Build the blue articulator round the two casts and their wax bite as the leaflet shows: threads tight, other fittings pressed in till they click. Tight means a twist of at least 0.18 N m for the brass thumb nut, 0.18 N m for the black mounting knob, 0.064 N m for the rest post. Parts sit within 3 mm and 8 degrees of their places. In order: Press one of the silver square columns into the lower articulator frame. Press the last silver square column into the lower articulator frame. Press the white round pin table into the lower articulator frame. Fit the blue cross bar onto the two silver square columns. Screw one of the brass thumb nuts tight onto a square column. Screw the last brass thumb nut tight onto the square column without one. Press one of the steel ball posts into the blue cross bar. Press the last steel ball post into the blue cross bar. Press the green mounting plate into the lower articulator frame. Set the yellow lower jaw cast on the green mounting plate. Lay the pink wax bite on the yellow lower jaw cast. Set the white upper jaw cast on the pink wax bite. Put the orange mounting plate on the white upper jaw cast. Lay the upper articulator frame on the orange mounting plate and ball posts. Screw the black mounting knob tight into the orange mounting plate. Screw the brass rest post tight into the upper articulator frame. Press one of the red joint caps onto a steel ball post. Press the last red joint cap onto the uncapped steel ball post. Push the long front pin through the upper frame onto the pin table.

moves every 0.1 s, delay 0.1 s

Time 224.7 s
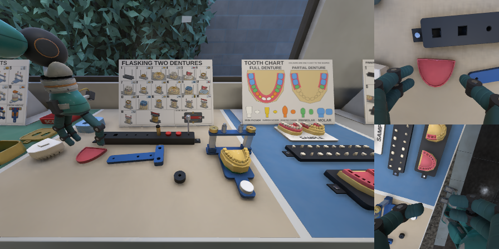C528 R588508286500600500537499407034t500473630i512525630m488525631e634452227 L422558331499600500599501486072t500545645i512456647m488456647e387476271 E500528

L500514501
L500507500
hold
hold
Lt500496500i500504500m500504500
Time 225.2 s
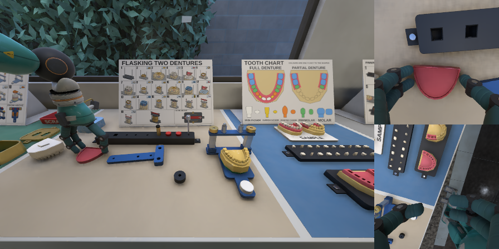C528 R588508286500600500537499407034t500473630i512525630m488525631e634452227 L422563331499600501599501486072t500545645i512456647m488456647e387478272 E500528

Lt500495500i500505500m500505500
L500500500t500495500i500505500m500505500
Lt500501500i500499500m500505500
Lt500501500i500499500m500505500
Lt500497500i500502500m500501500
Lt500492500i500505500m500502500
